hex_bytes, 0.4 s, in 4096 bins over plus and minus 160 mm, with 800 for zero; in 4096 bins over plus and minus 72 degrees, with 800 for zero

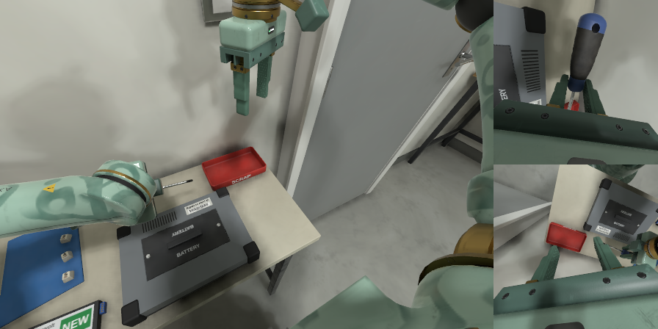R 11 179 329, -1 100 0, -51 0 -86, 60. L -238 385 273, -31 77 56, -25 -63 73, 26. Base. Camera 505, 0 73 68, 100 0 0

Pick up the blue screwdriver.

8008008008008008007417C088369740C7609F1FFF800800800
